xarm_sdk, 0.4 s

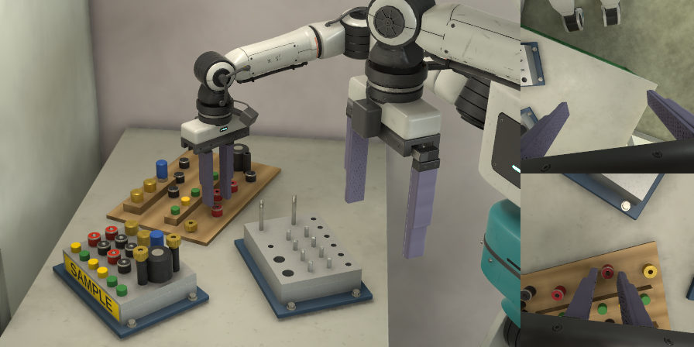R 422 -550 54, 0 0 -100, 96 30 0, 32. L 437 57 344, 0 0 -100, 0 100 0, 128. Base. Camera 946 826 894, -36 -80 -47, -91 40 1
right.set_servo_cartesian([422.2, -549.9, 53.7, -179.9, -0.1, 107.2])
right.set_gripper_position(214)
left.set_servo_cartesian([437.0, 56.9, 344.4, -180.0, 0.1, 180.0])
left.set_gripper_position(850)
base.move(0.0, 0.0, 0.0)

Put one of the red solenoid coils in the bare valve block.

right.set_servo_cartesian([422.9, -549.2, 48.2, -180.0, -0.2, 107.2])
left.set_servo_cartesian([436.9, 57.1, 344.4, -180.0, 0.1, 180.0])
